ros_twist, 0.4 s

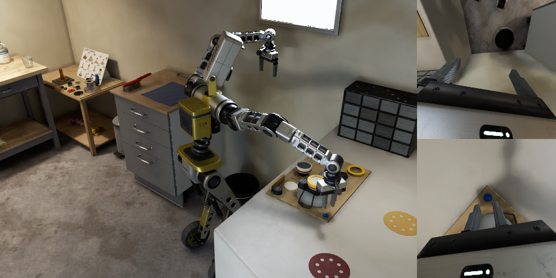R 162 -744 77, 1 0 -100, -95 30 -1, 27. L 444 47 372, 0 0 -100, 0 100 0, 110. Base. Camera -899 -1607 1160, 43 75 -50, 86 -51 -4

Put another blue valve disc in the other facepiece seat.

right_twist: {linear: {x: 0.000, y: -0.002, z: -0.039}, angular: {x: 0.01, y: 0.01, z: -0.02}}
right_gripper: {position: 0.027}
left_twist: {linear: {x: 0.000, y: 0.000, z: 0.000}, angular: {x: 0.00, y: 0.00, z: 0.00}}
left_gripper: {position: 0.110}
cmd_vel: {linear: {x: 0.000, y: 0.000}, angular: {z: 0.000}}
